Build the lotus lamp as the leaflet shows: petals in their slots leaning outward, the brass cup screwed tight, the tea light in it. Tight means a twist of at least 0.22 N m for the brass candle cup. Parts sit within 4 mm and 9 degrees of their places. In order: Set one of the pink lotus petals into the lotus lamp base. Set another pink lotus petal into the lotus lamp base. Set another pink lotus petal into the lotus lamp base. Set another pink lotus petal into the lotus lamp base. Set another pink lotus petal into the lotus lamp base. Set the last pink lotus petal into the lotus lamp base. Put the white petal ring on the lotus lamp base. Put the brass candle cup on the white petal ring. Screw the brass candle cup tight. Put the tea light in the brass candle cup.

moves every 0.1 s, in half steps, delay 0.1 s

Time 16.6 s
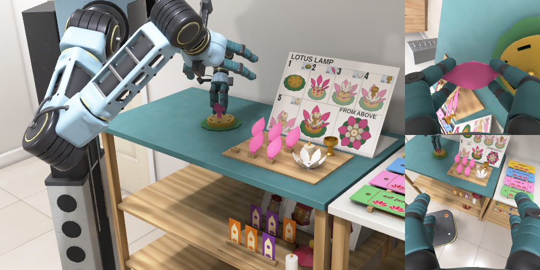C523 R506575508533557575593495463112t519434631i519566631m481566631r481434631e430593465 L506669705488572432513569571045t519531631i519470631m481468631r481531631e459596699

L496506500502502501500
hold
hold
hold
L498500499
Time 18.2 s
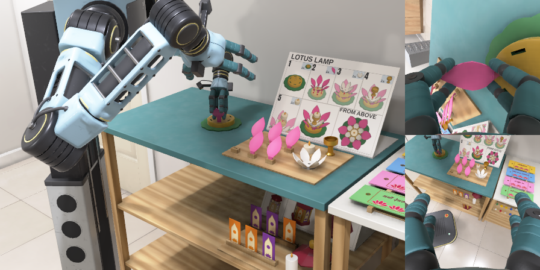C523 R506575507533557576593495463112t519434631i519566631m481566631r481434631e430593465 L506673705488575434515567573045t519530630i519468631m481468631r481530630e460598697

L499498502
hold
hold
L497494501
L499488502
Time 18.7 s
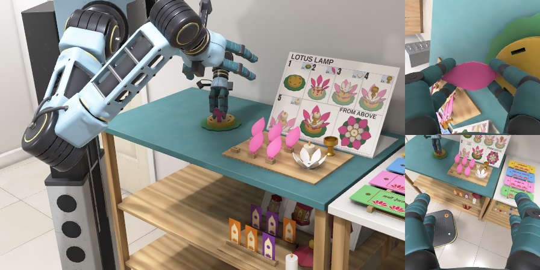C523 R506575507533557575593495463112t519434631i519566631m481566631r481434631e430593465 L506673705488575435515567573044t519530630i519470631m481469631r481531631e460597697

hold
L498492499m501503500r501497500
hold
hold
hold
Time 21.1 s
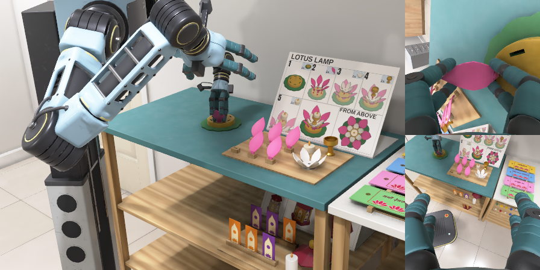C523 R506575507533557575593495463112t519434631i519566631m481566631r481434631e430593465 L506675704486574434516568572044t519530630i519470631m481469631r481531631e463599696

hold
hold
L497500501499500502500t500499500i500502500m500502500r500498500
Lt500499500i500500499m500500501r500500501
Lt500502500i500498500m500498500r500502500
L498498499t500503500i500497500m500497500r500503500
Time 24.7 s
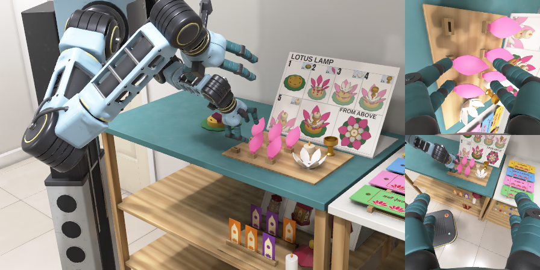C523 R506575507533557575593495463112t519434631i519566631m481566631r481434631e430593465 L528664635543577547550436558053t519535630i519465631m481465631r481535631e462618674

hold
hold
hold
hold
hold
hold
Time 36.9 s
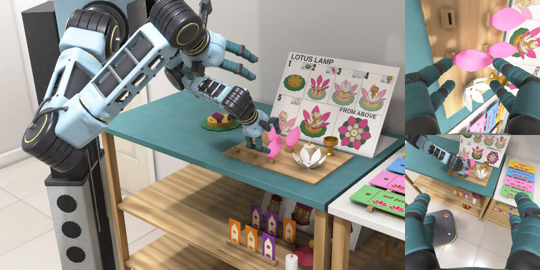C523 R506575507533557575593495463112t519434631i519566631m481566631r481434631e430593465 L543666621545575548551434555053t519535631i519465631m481465631r481535631e478620660

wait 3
L498500503
L497502505
hold
L498500503
hold
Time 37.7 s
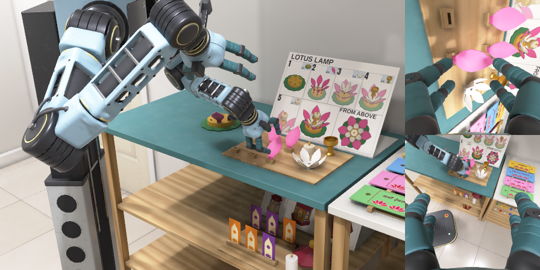C523 R506575507533557576593495463112t519434631i519566631m481566631r481434631e430593465 L543667622545575548551434555053t519535631i519465631m481465631r481535631e477620660

hold
L503508506
L510518515
L518532524
L523540529
L523538529
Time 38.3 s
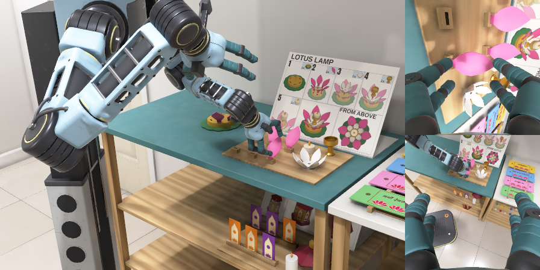C523 R506575507533557576593495463112t519434631i519566631m481566631r481434631e430593465 L545670624545575548551434555053t519535631i519465631m481465631r481535631e478619660

L518532524
L511522518
L506514510
L503508506
hold
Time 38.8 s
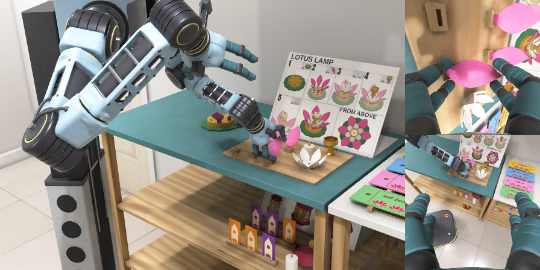C523 R506575507533557576593495463112t519434631i519566631m481566631r481434631e430593465 L548676628545575548551434555053t519535631i519466631m481465631r481535631e478619661

hold
Li500498501
Lt500495501i500504501m500505501r500495500
Li500505501
Lt500495500i500501500m500505500r500495500
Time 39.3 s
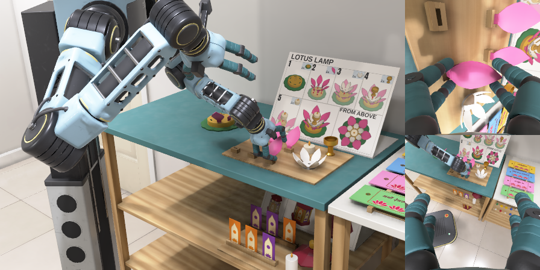C523 R506575507533557576593495463112t519434631i519566631m481566631r481434631e430593465 L548676628545575548552434555049t519533631i519468631m481467631r481533631e478619661

Lt500499499i500503499m500503499r500497499
Lt500498499i500506499m500505499r500495499
hold
hold
L498482503i500505499
L496464507
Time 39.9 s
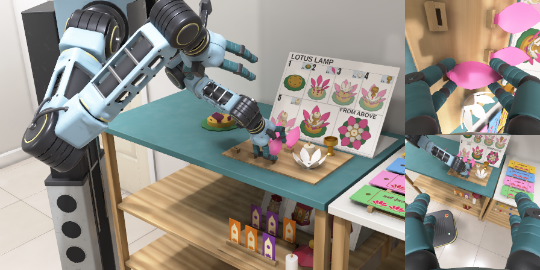C523 R506575507533557576593495463112t519434631i519566631m481566631r481434631e430593465 L548676628545575548551434555045t519531631i519469631m481469631r481532631e478619661

L491446525496502502500
L479438548493506508500
L467442578490508513500
L458450603488512516500
L449458625486514520500i500504500
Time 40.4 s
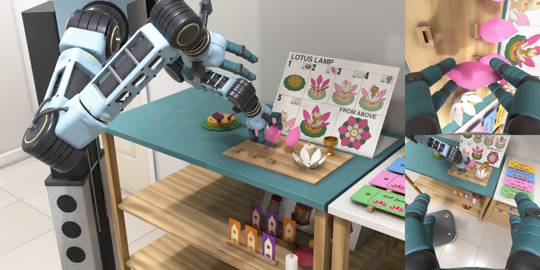C523 R506575507533557576593495464112t519434631i519566631m481566631r481434631e430593465 L545666636543579544556439556045t519531631i519470631m481469631r481532631e476616670

L441462639484516521500
L438466649483516522500
L438468653484518521500
L441472653484520516500
L446474647487522511500
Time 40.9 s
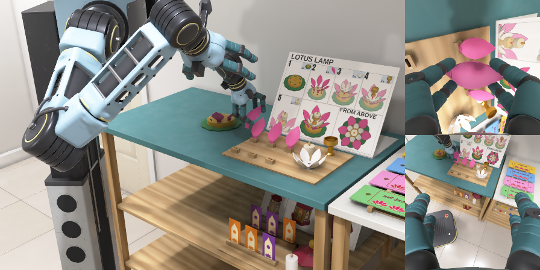C523 R506575507533557576593495464112t519434631i519566631m481566631r481434631e430593465 L534660665536589530570454555045t519531631i519469631m481469631r481532631e464594699

L453476643491524504500
L458478646495524497500
L462480656502524488500
L464486664510526478500
L466500665517526470500
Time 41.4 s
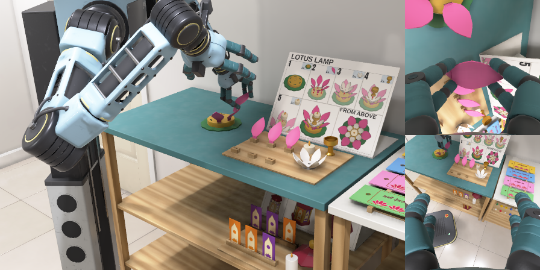C523 R506575507533557576593495463112t519434631i519566631m481566631r481434631e430593465 L527656695543588521577453543045t519531631i519469631m481469631r481532631e469545706

L468522657520524465500
L475552624521520468500
L483576587517516475500
L491578548512512484500
L495566520
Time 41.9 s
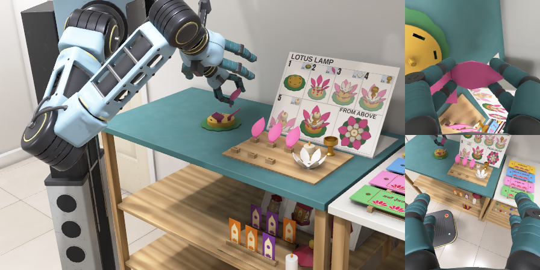C523 R506575508533557575593495464112t519434631i519566631m481566631r481434631e430593465 L522663723563575523570433526045t519531631i519469631m481469631r481532631e459549709

L498542503
L498522499
hold
hold
hold
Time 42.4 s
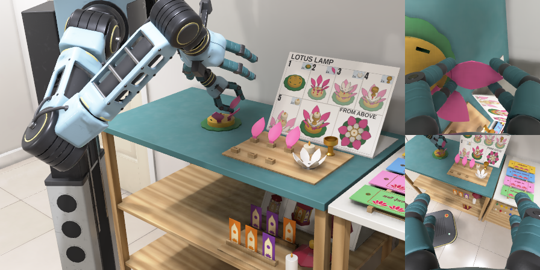C523 R506575507533557575593495464112t519434631i519566631m481566631r481434631e430593465 L522670724565573523569431523045t519531631i519469631m481469631r481532631e460558709

hold
hold
hold
L498498496
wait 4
L500502500498498503500
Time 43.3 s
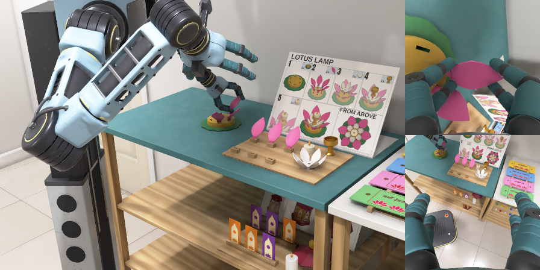C523 R506575507533557575593495463112t519434631i519566631m481566631r481434631e430593465 L522670724565572523569431523045t519531631i519469631m481469631r481532631e460558709

L500506500494498506500
L500508500
L498510499
L498510499
L498512499
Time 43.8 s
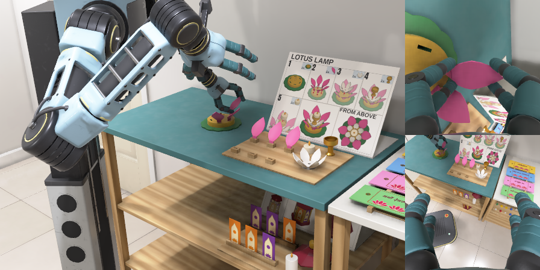C523 R506575507533557575593495463112t519434631i519566631m481566631r481434631e430593465 L523672724563575522570433525045t519531631i519469631m481469631r481532631e460559709

L497512501
L497512501
L498512499
L498512499
hold
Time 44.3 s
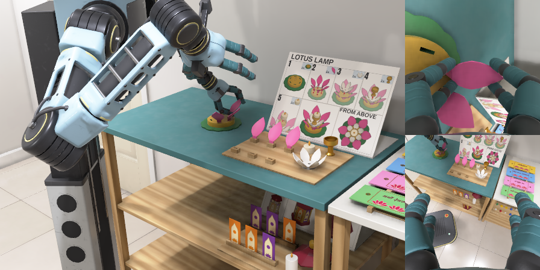C523 R506575508533557575593495464112t519434631i519566631m481566631r481434631e430593465 L522674724563575521570434525045t519531631i519469631m481469631r481532631e461561709

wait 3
Lt500499500i500502500m500502500r500498500
Lt500499500i500501500m500501500r500499500
Lt500502500i500498500m500498500r500502500
Lt500504500i500496500m500496500r500504500
Li500497500r500503500
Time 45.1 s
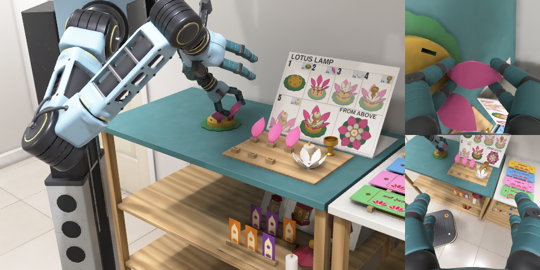C523 R506575508533557575593495463112t519434631i519566631m481566631r481434631e430593465 L522675724563575521570434525047t519532631i519468631m481468631r481533631e461562709

hold
hold
Li500498500
L492492498
L482480495
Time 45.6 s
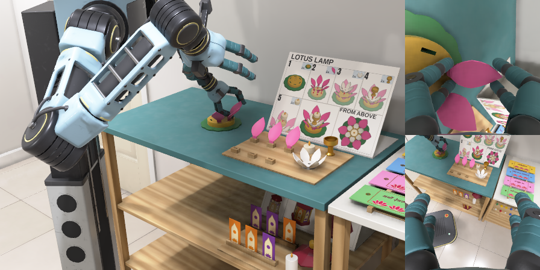C523 R506575507533557575593495463112t519434631i519566631m481566631r481434631e430593465 L522675724563575521570434525052t519535631i519466631m481466631r481535631e461562709

L472464484499498502500i500498500
L467446470497496505500i500499500
L474432448494492515500
L492426422489484524500
L514426395484478532500t499500500
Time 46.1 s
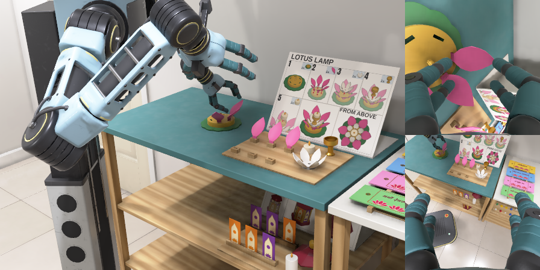C523 R506575508533557575593495463112t519434631i519566631m481566631r481434631e430593465 L517666718559578522572437529054t519535631i519465631m481465631r481535631e459553709

L530432370482474536500
L541446351484470532500
L541468339491468525500
L536492339501468510500
L533514349513468494500
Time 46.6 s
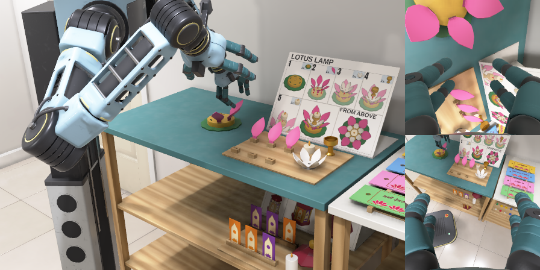C523 R506575507533557575593495463112t519434631i519566631m481566631r481434631e430593465 L524655692538589526574454549054t518535631i519465631m481465631r481535631e465545707

L535530366520468477500e480764470
L539544384524468470500e488760431
L540548405522474469500
L536546433517484475500
L525536464510492483500
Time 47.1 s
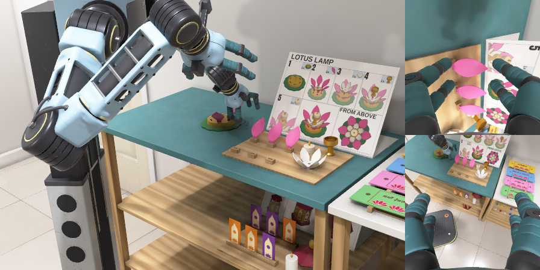C523 R506575508533557575593495464112t519434631i519566631m481566631r481434631e430593465 L532663668542579545556439556054t518535631i519464631m481465631r481535631e463590701

L515522486506496490500
hold
hold
hold
hold
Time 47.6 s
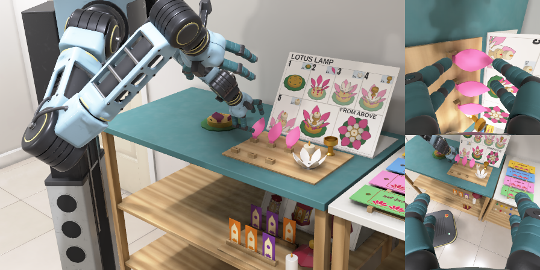C523 R506575507533557575593495463112t519434631i519566631m481566631r481434631e430593465 L534666665545575549551434555054t518535631i519464631m481465631r481535631e464600695

hold
hold
hold
L498500503
hold
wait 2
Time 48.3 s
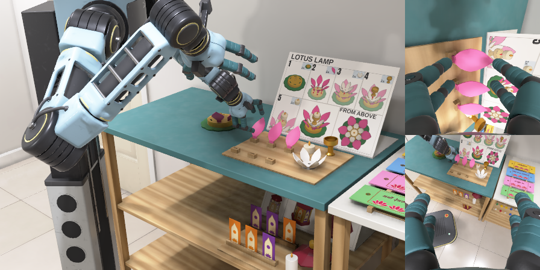C523 R506575507533557575593495463112t519434631i519566631m481566631r481434631e430593465 L535666665545575548551434555054t518535631i519464631m481465631r481535631e464600695

L503508506
L508520514
L515532522
L521540528
L520540525
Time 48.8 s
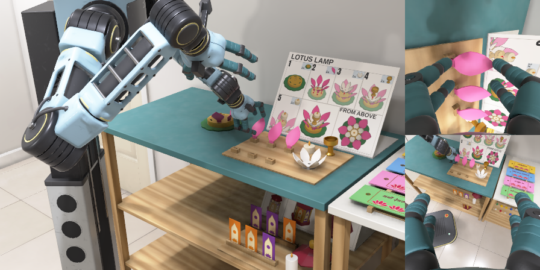C523 R506575507533557575593495463112t519434631i519566631m481566631r481434631e430593465 L536670668545575549551434555054t518535631i519464631m481465631r481535631e464600694

L516532521
L510522515
L506512510
L503506506
hold
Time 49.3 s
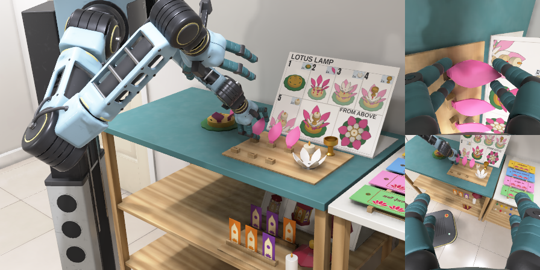C523 R506575507533557575593495463112t519434631i519566631m481566631r481434631e430593465 L539676671545575549551434555054t518535631i519464631m481465631r481535631e465602693

L501502503
hold
L499502502500498500500t500495500i500505500m500505500r500495500
hold
Lt500495500i500505500m500505500r500495500
Lt500499500i500501500m500501500r500499500
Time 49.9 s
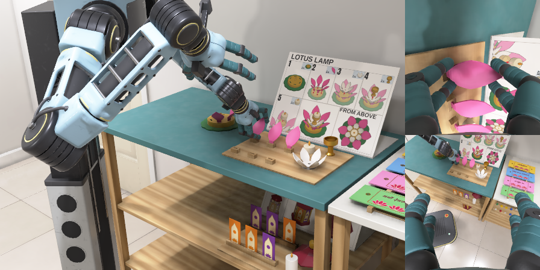C523 R506575507533557575593495463112t519434631i519566631m481566631r481434631e430593465 L540676671545575549551434555048t518531631i519467631m481468631r481532631e465602693

Lt500497500i500505499m500506499r500495499
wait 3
L499484502
L498466503
L494444515495498501500
L487428532487494502500
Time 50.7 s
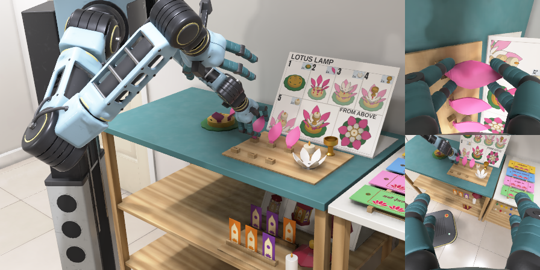C523 R506575507533557575593495463112t519434631i519566631m481566631r481434631e430593465 L540673672545575549551434555047t518531631i519468631m481469631r481531631e465601694

L474424559476490505500
L461426584468486507500
L451432606464480511500
L444438618463474513500
L440450625469468514500
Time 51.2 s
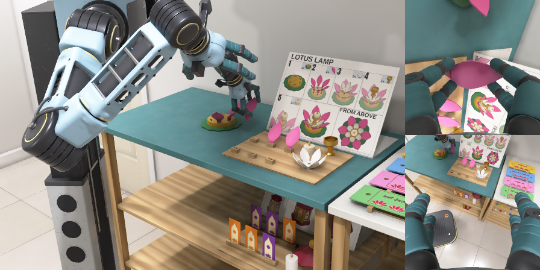C523 R506575508533557576593495464112t519434631i519566631m481566631r481434631e430593465 L533659687537585538548448570046t518531631i519468631m481469631r481531631e463577707

L439462631481464512500
L436482636500460509500
L435502638520458505500
L433526637536458502500
L436544629547460499500
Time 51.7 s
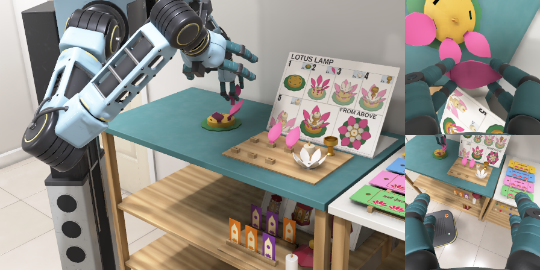C523 R506575507533557576593495463112t519434631i519566631m481566631r481434631e430593465 L521655713522588541531453583046t518531631i519468631m481469631r481531631e467544707

L444558611546468496500
L455566587541474496500
L469562554528484495500
L481554526
L490534510
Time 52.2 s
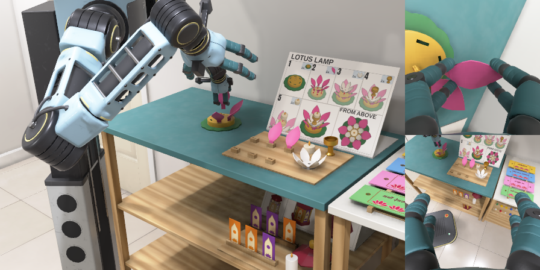C523 R506575508533557575593495464112t519434631i519566631m481566631r481434631e430593465 L512667733514574566515433573046t518531631i519468631m481469631r481531631e464561709

L495518501504498500500
hold
hold
hold
hold
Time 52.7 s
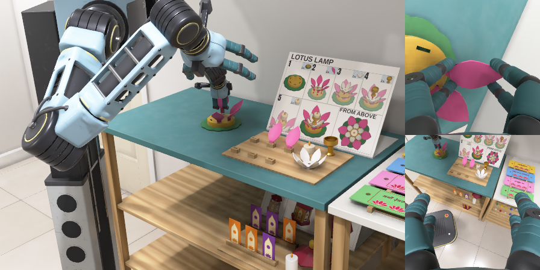C523 R506575507533557575593495464112t519434631i519566631m481566631r481434631e430593465 L511670733513572568514431571046t518531631i519468631m481469631r481531631e462567709

L499500502
L501504503499502502500
L501508503
L500510500
L498512499
L498512499
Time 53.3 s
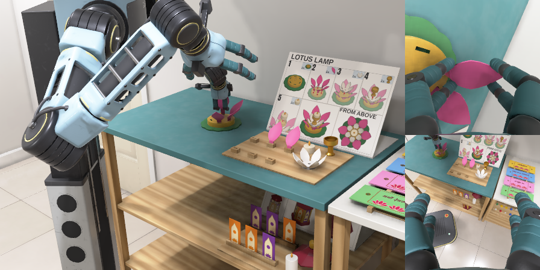C523 R506575507533557575593495463112t519434631i519566631m481566631r481434631e430593465 L512672734513573567515432571046t518531631i519468631m481469631r481531631e462569708

L497512501
L497512501
L497512501
L500512500
L500508500
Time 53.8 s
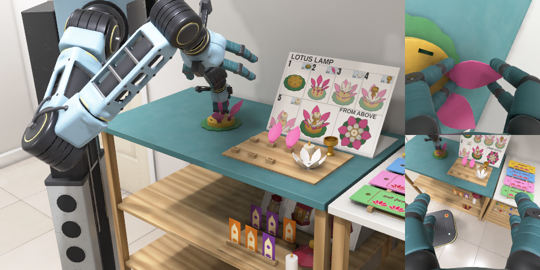C523 R506575507533557575593495463112t519434631i519566631m481566631r481434631e430593465 L512674734513573567515432571046t518531631i519468631m481469631r481531631e461572708

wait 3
Li500503500m500503500r500498500
Lt500499500i500501500m500501500r500499500
Lt500501500i500499500m500499500r500501500
Lt500503500i500497500m500497500r500503500
Lt500503500i500497500m500497500r500503500
hold
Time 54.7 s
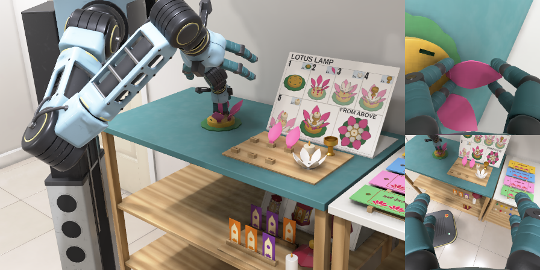C523 R506575507533557575593495463112t519434631i519566631m481566631r481434631e430593465 L512675734513573567515432571049t518533631i519467631m481467631r481532631e461573708

hold
hold
L498498496i500498500m500498500
L495486488
L492472474
L491454456498498499500i500499500
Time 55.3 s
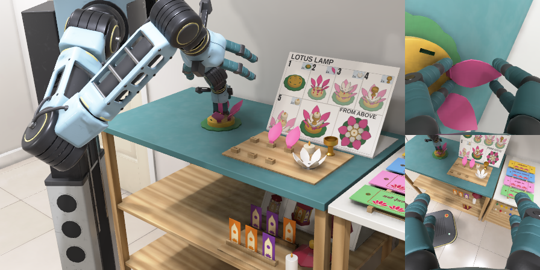C523 R506575507533557575593495463112t519434631i519566631m481566631r481434631e430593465 L512675733513573567515431571053t518535631i519465631m481465631r481534631e461573708

L491438439498498496500i500501500m500501500r500501500
L490430428494494494500m500501500
L493430420493490489500
L497434416485482482500
L505438411478472474500
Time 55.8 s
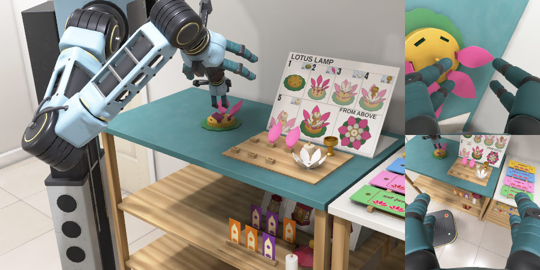C523 R506575507533557575593495463112t519434631i519566631m481566631r481434631e430593465 L510663721514574566511433573053t518535631i519465631m481465631r481535631e464561709

L518448400464456459500
L530460391452438447500
L541478392440424440500
L548494399433414439500
L555506403433406439500
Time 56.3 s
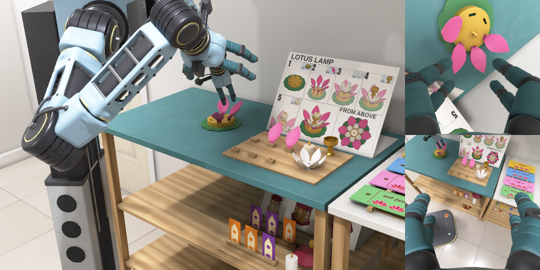C523 R506575507533557575593495463112t519434631i519566631m481566631r481434631e430593465 L514654701518585550468456584053t518535631i519465631m481465631r481535631e465552708

L558512402435398440500
L563516398441392441500
L565518394448386443500
L566520392457384441500
L564520391467384440500
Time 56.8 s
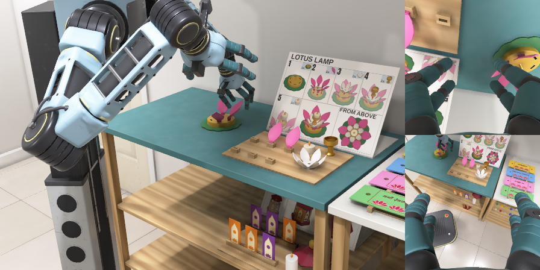C523 R506575507533557575593495463112t519434631i519566631m481566631r481434631e430593465 L526656680528592528412513545053t518535631i519465631m481465631r481535631e465564709

L563520393477386436500
L563522398482390435500
L561526406485398434500
L557530420487410438500e527630384
L548532444491434451500
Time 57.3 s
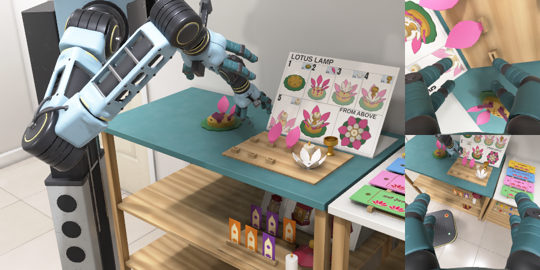C523 R506575507533557575593495463112t519434631i519566631m481566631r481434631e430593465 L540661660540583539421552469053t518535631i519465631m481465631r481535631e468599694

L538532469495458465500
L523522488496478479500
hold
hold
hold
